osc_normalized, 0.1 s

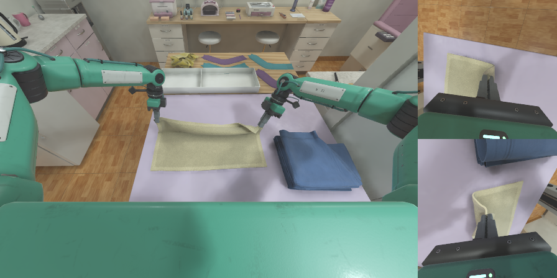R 589 -257 923, -34 35 -87, -94 -14 31, 3. L 613 254 931, -33 14 -94, 95 4 -32, 3. Base. Head 0 56. Camera 127 -1 1489, 55 0 -83, 0 -100 0

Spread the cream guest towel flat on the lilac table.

[0.058, 0.000, -0.062, 0.000, 0.009, -0.003, 1.00, 0.063, 0.000, -0.066, -0.001, 0.009, 0.001, 1.00, 0.000, 0.000, 0.000, 0.000, 0.000]
